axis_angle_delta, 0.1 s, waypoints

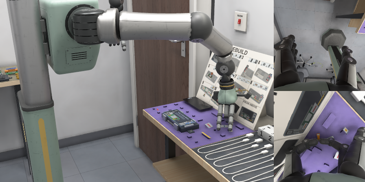R 627 -277 12, 7 -11 -99, -77 -64 2, 3, tips 0 -13 128, 23 100 132, 0 8 130, -23 100 132. L 379 349 255, 0 0 -100, 0 -100 0, 126, tips 0 76 145, 23 -74 147, 0 -74 147, -23 -74 147. Base. Camera -225 -1324 632, 36 87 -34, 92 -40 -4

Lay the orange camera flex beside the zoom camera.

right position: 0.0 0.0 0.7; gripper: 0.1; thumb: 0.0 0.1 0.0; index: 0.0 0.0 0.1; middle: 0.0 -0.1 -0.1; ring: 0.0 0.0 0.0
left position: 0.0 0.0 0.0; rotation: 0.41 -0.91 0.06 0.1
base: 0.0 0.0 0.0
